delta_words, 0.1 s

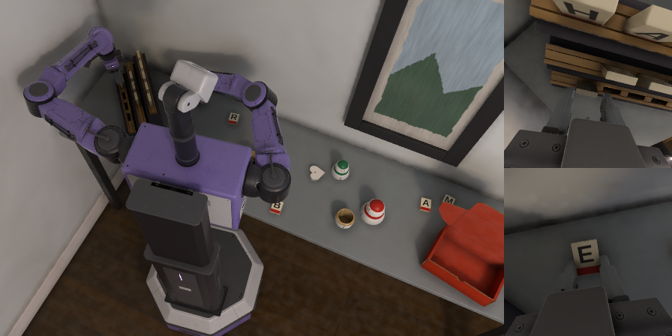R -183 1558 1159, 11 96 27, 91 2 -41, 35. L -496 1502 1222, 8 100 1, 36 -1 -93, 42. Base. Camera 1595, 2 88 48, 100 -2 0

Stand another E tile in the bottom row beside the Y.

R right 11 up 35 near 6 tipaway 9 ccw 6 tipright 1 close 34 L right 17 up 55 near 7 tipnear 3 ccw 11 tipleft 1 open 10 B500500500
